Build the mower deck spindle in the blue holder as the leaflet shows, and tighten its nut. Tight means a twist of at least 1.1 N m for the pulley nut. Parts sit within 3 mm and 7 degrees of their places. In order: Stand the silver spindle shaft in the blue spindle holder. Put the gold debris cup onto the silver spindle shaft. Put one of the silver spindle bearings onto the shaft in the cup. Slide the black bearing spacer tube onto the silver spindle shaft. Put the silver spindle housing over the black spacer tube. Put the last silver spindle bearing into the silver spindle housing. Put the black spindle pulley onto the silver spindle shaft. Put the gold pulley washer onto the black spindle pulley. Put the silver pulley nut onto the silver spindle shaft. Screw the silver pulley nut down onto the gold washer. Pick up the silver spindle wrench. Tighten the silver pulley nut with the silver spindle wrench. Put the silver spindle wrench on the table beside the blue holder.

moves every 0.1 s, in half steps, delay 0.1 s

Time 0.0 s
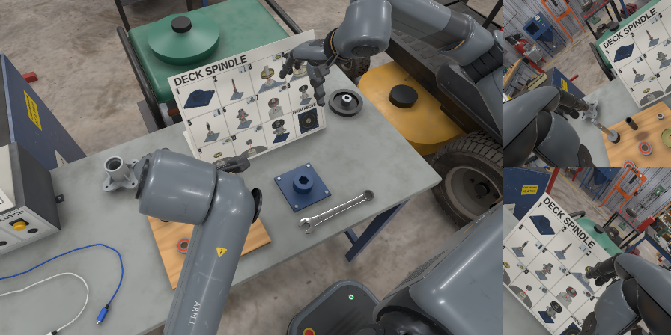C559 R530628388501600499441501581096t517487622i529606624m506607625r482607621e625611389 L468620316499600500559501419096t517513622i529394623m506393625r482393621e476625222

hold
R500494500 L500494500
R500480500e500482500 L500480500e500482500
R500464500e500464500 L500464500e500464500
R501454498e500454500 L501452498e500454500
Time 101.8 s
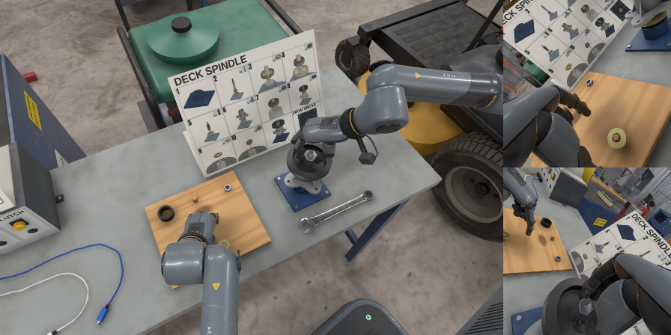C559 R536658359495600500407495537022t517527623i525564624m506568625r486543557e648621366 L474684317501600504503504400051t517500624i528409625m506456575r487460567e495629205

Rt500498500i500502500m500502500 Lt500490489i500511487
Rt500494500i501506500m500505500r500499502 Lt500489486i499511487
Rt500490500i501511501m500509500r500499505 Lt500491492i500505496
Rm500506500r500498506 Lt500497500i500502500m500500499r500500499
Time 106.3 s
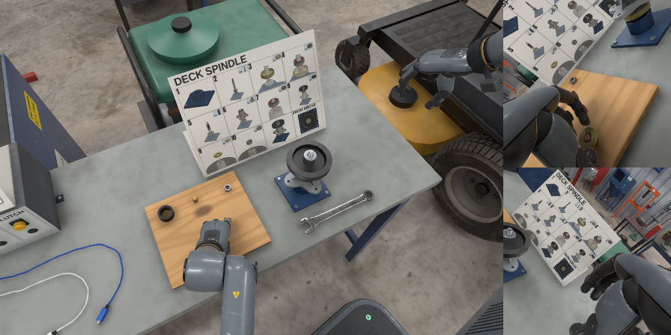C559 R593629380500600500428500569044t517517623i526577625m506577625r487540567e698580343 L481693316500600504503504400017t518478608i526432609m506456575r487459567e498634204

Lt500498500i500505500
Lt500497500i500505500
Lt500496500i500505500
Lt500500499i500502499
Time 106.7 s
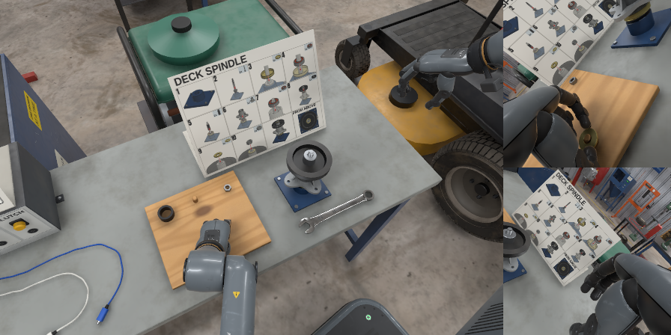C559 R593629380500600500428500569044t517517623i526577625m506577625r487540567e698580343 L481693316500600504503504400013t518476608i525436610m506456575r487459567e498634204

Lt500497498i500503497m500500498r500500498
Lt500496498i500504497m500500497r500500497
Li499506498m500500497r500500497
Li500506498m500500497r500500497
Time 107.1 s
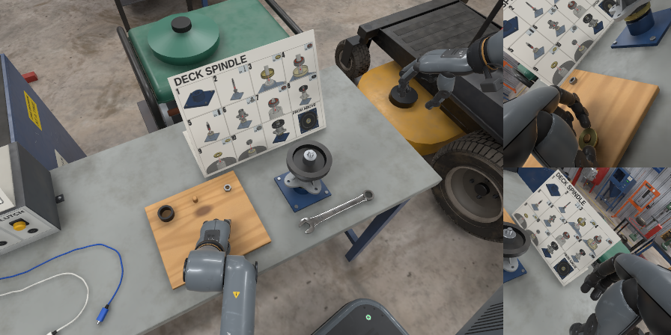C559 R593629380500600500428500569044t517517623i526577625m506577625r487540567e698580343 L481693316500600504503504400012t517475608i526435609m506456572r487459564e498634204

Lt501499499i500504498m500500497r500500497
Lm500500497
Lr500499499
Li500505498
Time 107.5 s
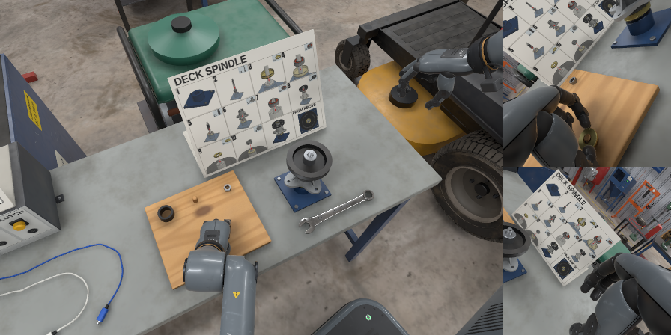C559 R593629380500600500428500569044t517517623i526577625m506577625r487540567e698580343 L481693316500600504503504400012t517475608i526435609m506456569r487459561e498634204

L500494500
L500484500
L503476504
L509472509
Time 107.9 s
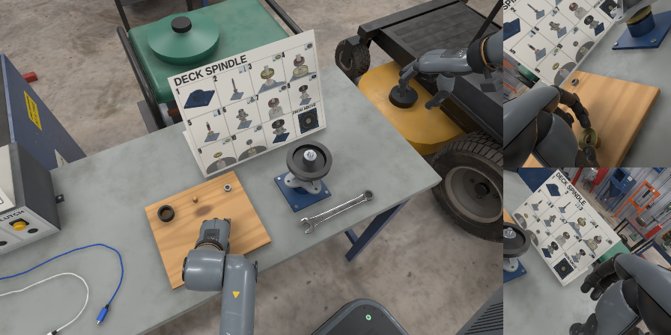C559 R593629380500600500428500569044t517517623i526577625m506577625r487540567e698580343 L481690316500600504503504400013t517475608i526435609m506456568r487458561e497633203

L522466519500504500500
L538454532500508500500
L550446544500510500500
L559444553500512500500
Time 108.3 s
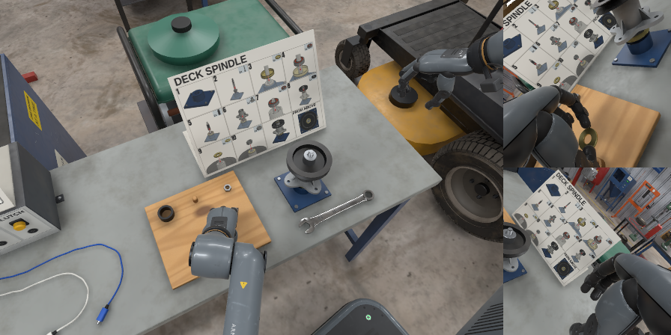C559 R593629380500600500428500569044t517517623i526577625m506577625r487540567e698580343 L489680323500600504498504400013t517475608i526435609m506456568r487458561e495632208

L565442555500514500500
L565442555501514498500
L565442555501514498500
L565442555500512500500
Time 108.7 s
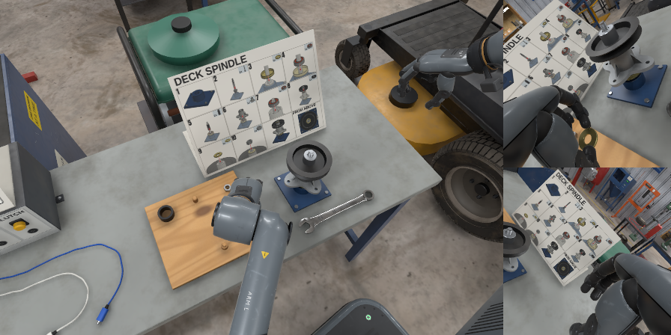C559 R593629380500600500428500569044t517517623i526577625m506577625r487540567e698580343 L501670333501600504489504401013t517475608i526435609m506456568r487458561e493633217

L567442554500512500500
L566444556500514500500
L565444555500514500500
L565444553500512500500
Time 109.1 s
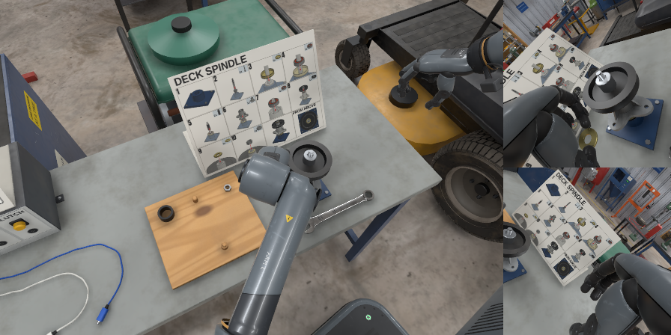C559 R593629380500600500428500569044t517517623i526577625m506577625r487540567e698580343 L518656347501600504478504402013t517475608i526435609m506456568r487458561e492632238

L562456552502512501500
L557478547502510501500
L549496541500508500500
L543508536501506498500
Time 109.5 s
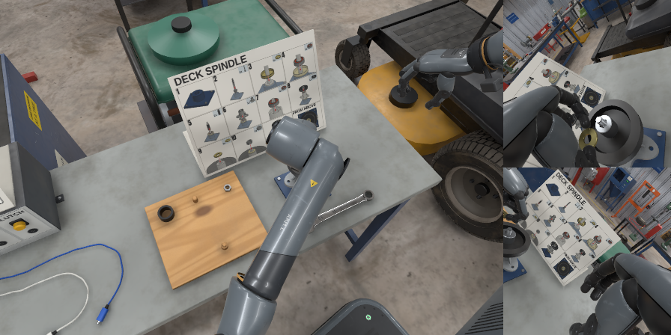C559 R593629380500600500428500569044t517517623i526577625m506577625r487540567e698580343 L529650356501600504471504404013t517475608i526435609m506456568r487458561e494631250

L531510524
L514504509
L502500501502500501500
hold
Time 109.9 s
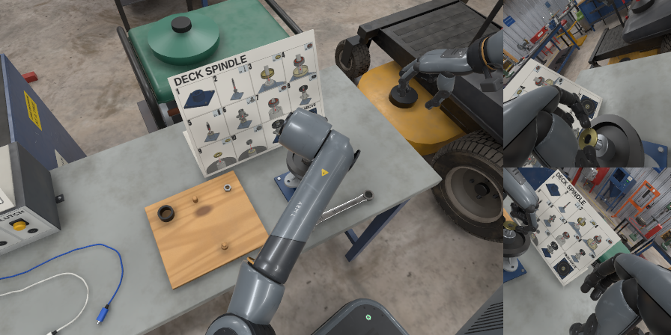C559 R593629380500600500428500569044t517517623i526577625m506577625r487540567e698580343 L534651361502600504470504405013t517475608i526435609m506456568r487458561e496632256

hold
L500508500498500499500
L502514501494500499500
L503516499
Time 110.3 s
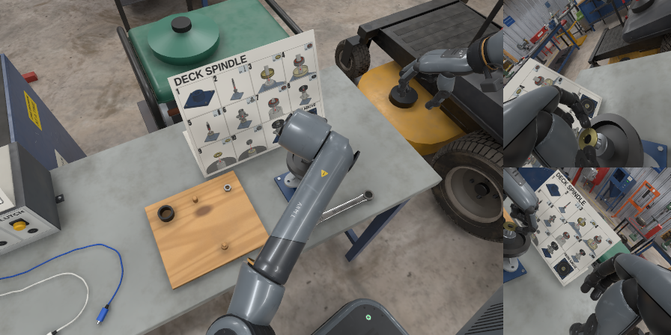C559 R593629380500600500428500569044t517517623i526577625m506577625r487540567e698580343 L534652361502600503470503405013t517475608i526435609m506456568r487458561e496632256

L501516498
L501518498
L500516500
L500510500
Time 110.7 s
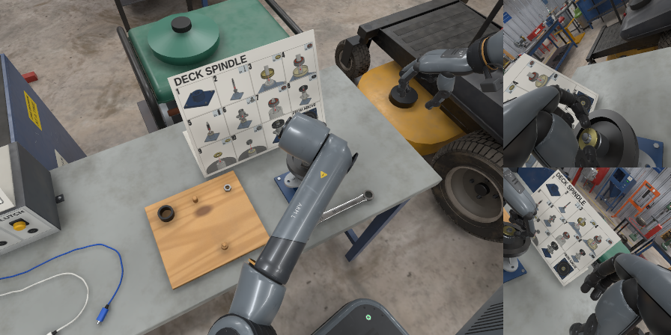C559 R593629380500600500428500569044t517517623i526577625m506577625r487540567e698580343 L535656360502600502470502405013t517475608i526435609m506456568r487458561e497633256

L500504500
hold
hold
Li500504499
Lt500499500i500501500
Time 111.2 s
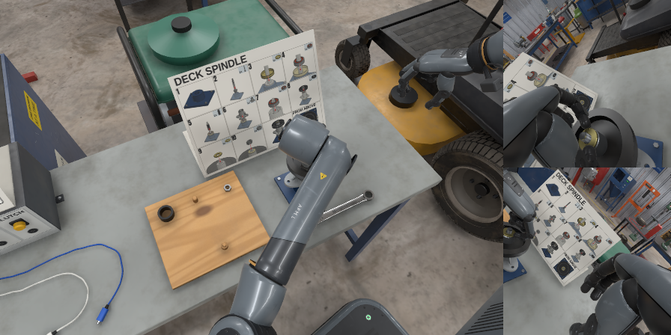C559 R593629380500600500428500569044t517517623i526577625m506577625r487540567e698580343 L535657361502600502470502405013t517475608i526435609m506456568r487458561e497633256

Lt500501500i500499500
Lt500502500i500498500
Lt500503500i500497500
Lt500506500i501492500m500500503r500501503
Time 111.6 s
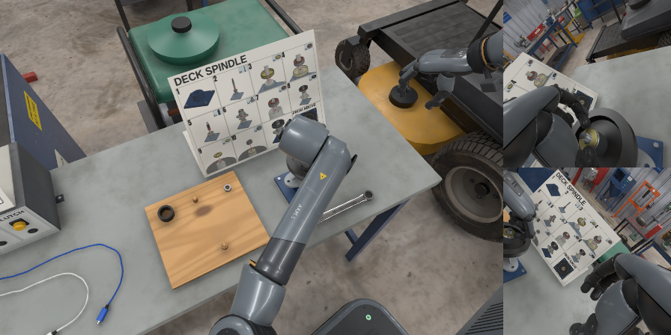C559 R593629380500600500428500569044t517517623i526577625m506577625r487540567e698580343 L535657361502600502470502405014t517476608i526434610m506456568r487458561e497633256

Lt500504500m500500505r500501504
Li500496499m500500505r500501504
L496498500r500500503
L474492508m500500502
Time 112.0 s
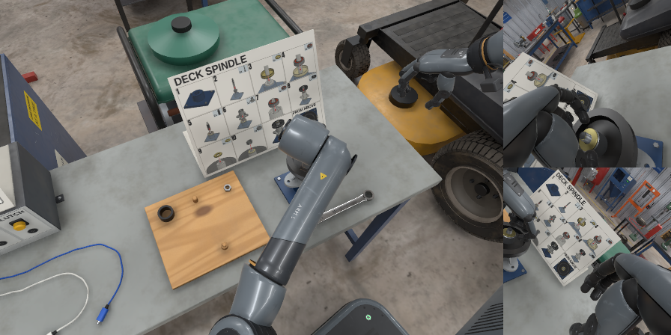C559 R593629380500600500428500569044t517517623i526577625m506577625r487540567e698580343 L535657361502600502470502405022t517481608i526427609m506456573r487460565e497633256

L449490513r500500501
L431502509500494500500
L417520502500488500500
L411538495500484500500
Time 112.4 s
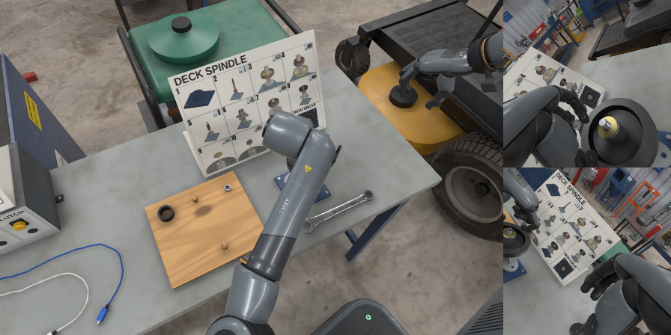C559 R593629380500600500428500569044t517517623i526577625m506577625r487540567e698580343 L525656363502600502471502404022t517481608i526427609m506456575r487460566e496632255

L412546489499484502500e490502469
L413550487499482502500
L413552487499482502500
L413554487499482502500
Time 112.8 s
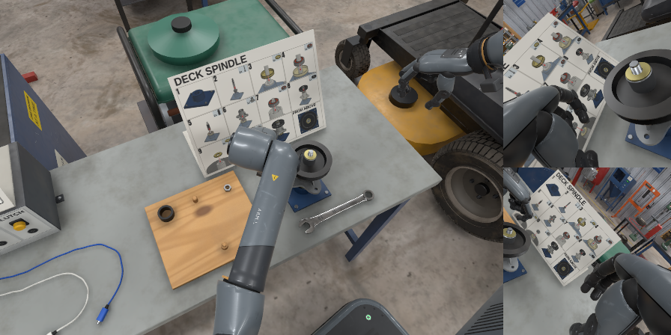C559 R593629380500600500428500569044t517517623i526577625m506577625r487540567e698580343 L505665361501600501483501401022t517481608i526427609m506456575r487460567e494632249

L415550488499482502500
L415550488499482502500
L421546489499482502500
L438538490499486502500
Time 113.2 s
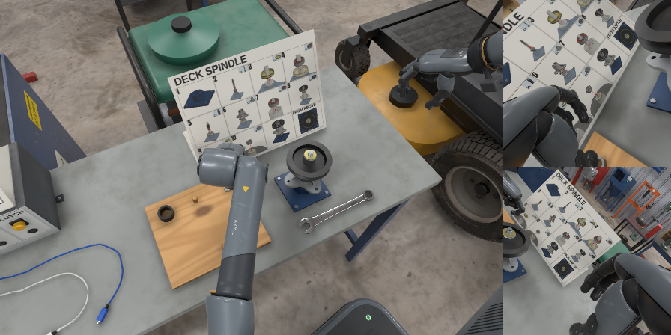C559 R593629380500600500428500569044t517517623i526577625m506577625r487540567e698580343 L486677358500600500497500400022t517481608i526427609m506456575r487460567e494634246

L454526494499490502500
L477514498
L494504499
hold
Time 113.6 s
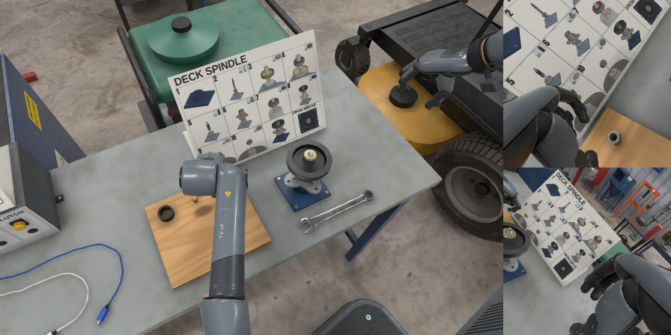C559 R593629380500600500428500569044t517517623i526577625m506577625r487540567e698580343 L476683357500600500505500400022t517481608i526427609m506456575r487460567e495635246

hold
Lt500500501i500499502m500500501
Lt500505507i500492510m500499511
Lt499516514i501480515m500486533
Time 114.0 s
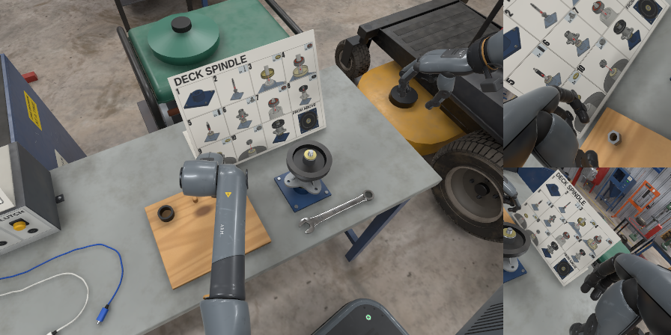C559 R593629380500600500428500569044t517517623i526577625m506577625r487540567e698580343 L476683357500600500505500400023t517481609i526426611m506456576r487460567e495635246

Lt500526512i502474511m500456545
Lt500524506i502481504m500443534
Lm500458514
Li500495499m500478501
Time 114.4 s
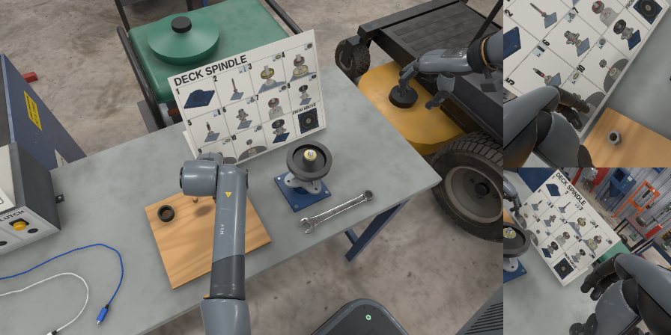C559 R593629380500600500428500569044t517517623i526577625m506577625r487540567e698580343 L476683357500600499505500400089t517509623i529398624m506408625r487460567e495635246

Lt500503499m500490499
hold
hold
hold
hold
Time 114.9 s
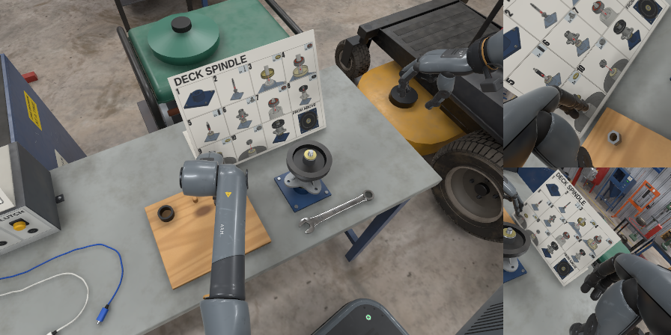C559 R593629380500600500428500569044t517517623i526577625m506577625r487540567e698580343 L476683357500600500505500400096t517513622i529394623m506393624r487460567e495635246

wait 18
L506502501t500488502i500505501m500506500
L511506501t500483502i499510501m500512500
L513510502t500484501i499512500m500513500
L514510502501498498500t500488500i499512500m500513500
L515508501t500488500i499513500m500513500
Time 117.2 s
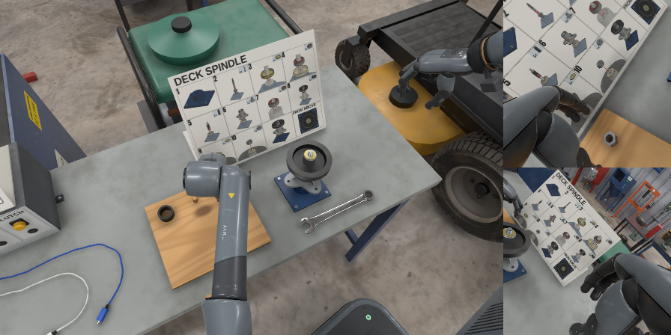C559 R593629380500600500428500569044t517517623i526577625m506577625r487540567e698580343 L477685357500600499505499400076t517497624i528404625m506404624r487460567e495636246

L513508500t500485500i499513500m500512500
L511508501t500487500i499513500m500512500
L513510502t500496500i499512500m500512500
L511512501502498501500t500498500i500505500m500505500
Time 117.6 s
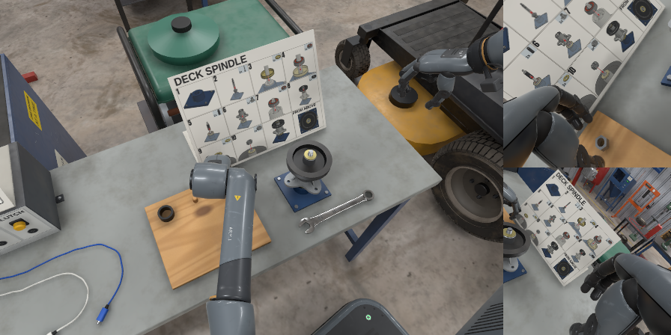C559 R593629380500600500428500569044t517517623i526577625m506577625r487540567e698580343 L480686358500600500506500400044t517481624i526421624m506420624r487460567e496637246

L509516500t500498500i500504500m500504500
L506518501500500500500t500497500m500503500
L504518500i500502500m500502500
L501512498m500501500
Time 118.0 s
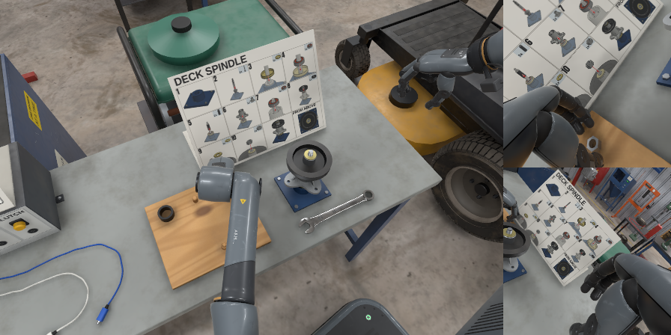C559 R593629380500600500428500569044t517517623i526577625m506577625r487540567e698580343 L482690358500600500507500400034t517479624i526428625m506428624r487460567e497639246

Lt500497499i500501500m500501500
L498500499t500499500
L500500500t500501500
Lt500499500i500502500m500502500
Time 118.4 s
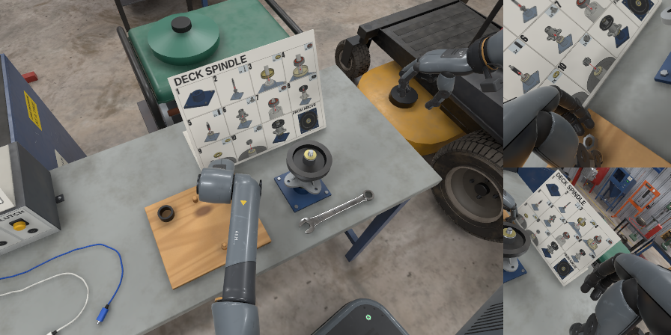C559 R593629380500600500428500569044t517517623i526577625m506577625r487540567e698580343 L482692358500600500507500400031t517477623i526430624m506429624r487460567e497640246

Lt500496500i500504500m500504500
Li500504500m500504500
Lt500496500i500504500m500504500
Lt500496500i500504500m500504500
Li500504500m500504500
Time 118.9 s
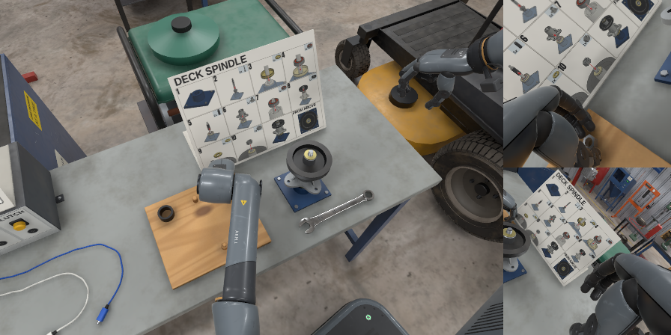C559 R593629380500600500428500569044t517517623i526577625m506577625r487540567e698580343 L482692358500600500507500400021t517472623i525435625m506434624r487460567e498640246

Lt500496500i500505500m500504500
Lt500496500i500505500m500504500
Lt500501500i500505500m500499500
Li500505500m500499500
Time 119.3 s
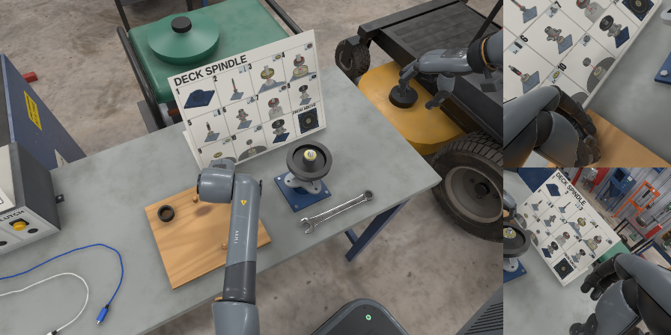C559 R593629380500600500428500569044t517517623i526577625m506577625r487540567e698580343 L483691358500600500507500400014t517470624i525440625m506438625r487460567e498640246

Lt500497499i500501499m500502499
Lt501492498i500501499m500505499r500500499
Lt501488497i500502498m500506498r500500497
Li500503499
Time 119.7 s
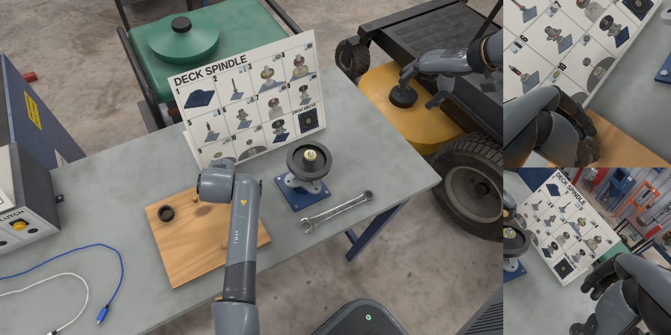C559 R593629380500600500428500569044t517517623i526577625m506577625r487540567e698580343 L482692358500600500507500400011t517468623i524443624m506438625r487460566e497640246

Lm500506498r500500497
Lt500492498r500500497
Lr500500497
Lr500500497
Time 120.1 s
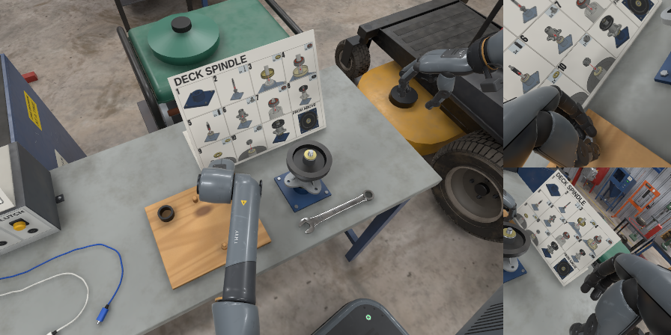C559 R593629380500600500428500569044t517517623i526577625m506577625r487540567e698580343 L482691358500600500507500400009t517467623i524444624m506438625r487460562e497640246

hold
L500498500r500499497
L500488500
L504476500
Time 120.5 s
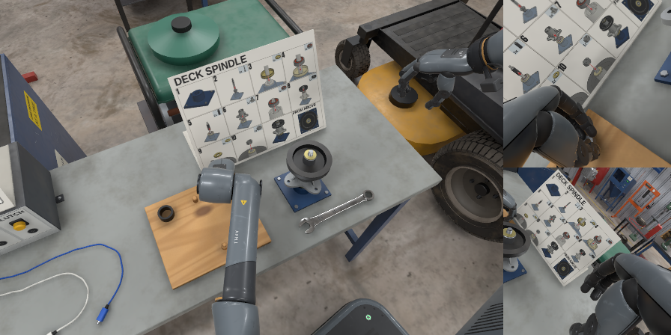C559 R593629380500600500428500569044t517517623i526577625m506577625r487540567e698580343 L483691358500600500507500400008t517466623i524444624m506438625r487459558e497640246

L521466501500494500500t500493498r500499499
L540452504500488500500i500501500
L558438503500484500500r500499499
L569426504500480500500
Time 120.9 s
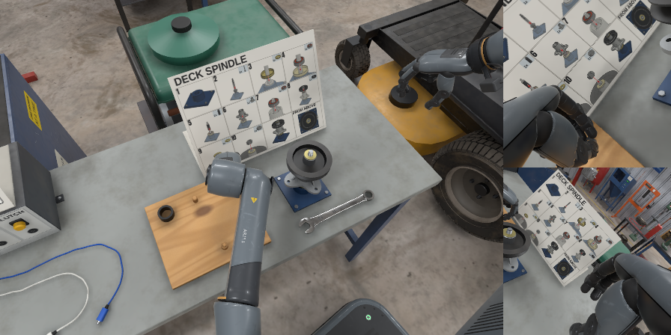C559 R593629380500600500428500569044t517517623i526577625m506577625r487540567e698580343 L488682358500600500513500401003t517463622i524446623m506440624r487458557e497639245

L575422505500478500500e499492515
L575420505500478500500
L575420505500478500500
L575422505500478500500
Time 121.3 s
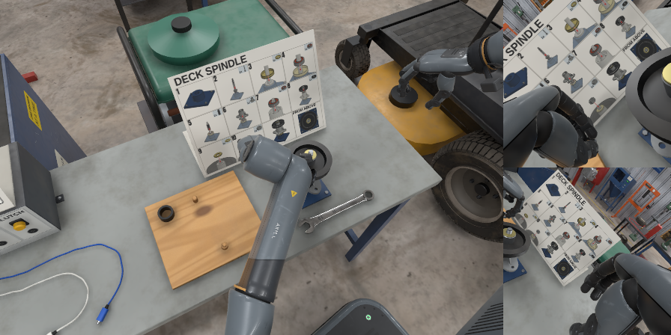C559 R593629380500600500428500569044t517517623i526577625m506577625r487540567e698580343 L505665359500600501529501404003t517463622i524446623m506440624r486457556e497638247

L577420506500478500500
L578424504499480502500
L576442503497482501500
L573464504498484499500
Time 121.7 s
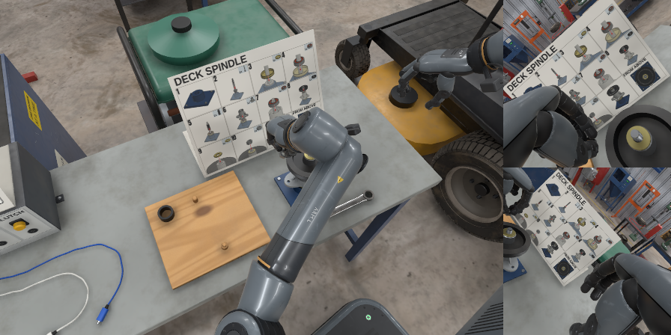C559 R593629380500600500428500569044t517517623i526577625m506577625r487540567e698580343 L522648359500600501544501410003t517463622i524446623m506440624r486457556e500636258

L564488504500488500500e520496541
L554506504500492500500e518500528
L530508501500496500500
L509504500
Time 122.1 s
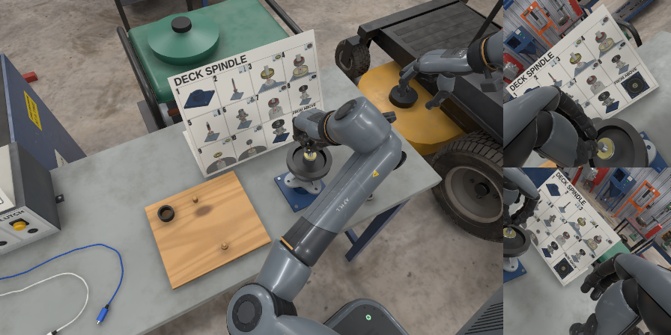C559 R593629380500600500428500569044t517517623i526577625m506577625r487540567e698580343 L535647360500600500552500415003t517463622i524446623m506440624r486457556e504635267

hold
hold
L500498500497506496500
L502496501495512496500
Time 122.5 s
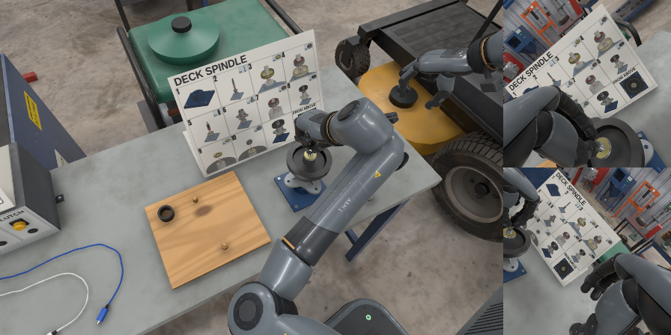C559 R593629380500600500428500569044t517517623i526577625m506577625r487540567e698580343 L535647360500600500551500414003t517463622i524446623m506440624r486457556e505636268

L500498500494520495500
L499498502491526491500
L499498502490530489500
L499498502489532490500
